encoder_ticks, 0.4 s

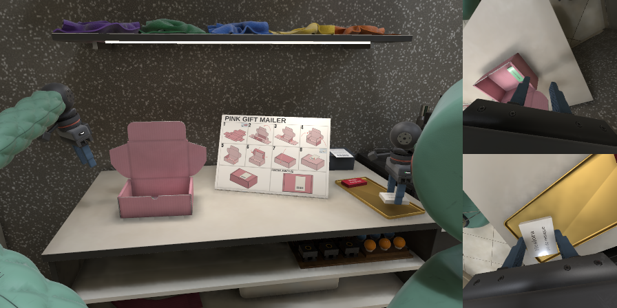R joints 105 89 -95 120 -84 98 -26, 565 -556 49, 0 1 -100, 85 -53 -1, 57. L joints 103 42 -89 67 106 -91 -38, 969 346 182, 9 -25 -96, 91 42 -2, 40. Torso joints 463. Base. Camera -30 325 505, 86 -41 -32, -43 -90 0
3247,3058,968,3414,1088,3168,1750,57,3225,2525,1036,2805,3254,1007,1615,40,463,0,0,2048

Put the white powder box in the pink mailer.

3300,2946,932,3409,1128,3162,1838,53,3225,2524,1036,2804,3254,1007,1615,40,462,0,0,2048
